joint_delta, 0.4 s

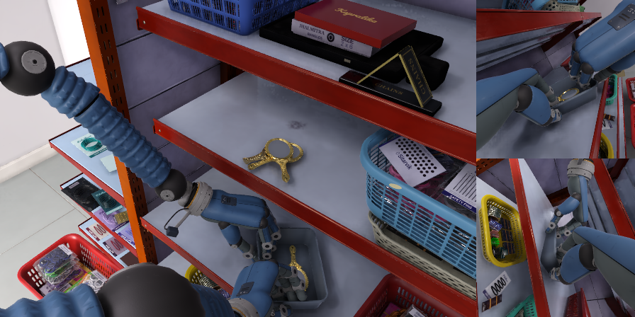R joints 81 2 22 69 -24 43 -60, 824 -64 40, 63 -14 -76, 48 84 24, 1, tips 27 62 198, 37 90 199, 7 89 200, -22 87 194. L joints 76 14 38 55 -62 21 5, 852 93 39, 25 -27 -93, -83 44 -35, 0, tips 27 -61 199, 37 -86 201, 7 -87 200, -22 -87 194. Torso joints 507. Camera 443 -514 974, 38 67 -63, 87 -49 0

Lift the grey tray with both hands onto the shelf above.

R508501496523506534485499t502526490i500485495m500493496r500495498 L514506488536567534431500t503474489i499514493m500506496r500506498
